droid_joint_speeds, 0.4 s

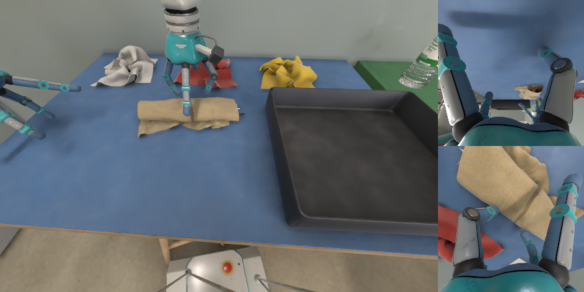R joints 78 7 -81 47 84 -75 -26, 514 0 43, -2 1 -100, 16 99 0, 56, tips 0 -35 123, 92 0 112, 0 34 123, -97 0 108. L joints 51 64 -68 87 -73 62 54, 442 300 45, -10 -45 -89, 83 45 -33, 109, tips 0 62 123, 96 0 108, 0 -61 123, -94 0 111. Torso joints 491. Base. Head -9 52. Camera 151 -11 278, 61 -9 -79, -15 -99 0

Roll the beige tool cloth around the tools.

[0.12, 0.19, -0.11, 0.46, 0.04, -0.01, -0.27, 0.56, 0.000, 0.000, 0.000, 0.000, 0.000, 0.000, 0.000, 0.000, 0.000, 0.000, 0.000, 0.000, 0.00, 0.00, 0.00, 0.00, 0.00, 0.00, 0.00, 0.13, 0.000, 0.000, 0.000, 0.000, 0.000, 0.000, 0.000, 0.000, 0.000, 0.000, 0.000, 0.000, 0.000, 0.000, 0.000, 0.000, 0.00, 0.00]
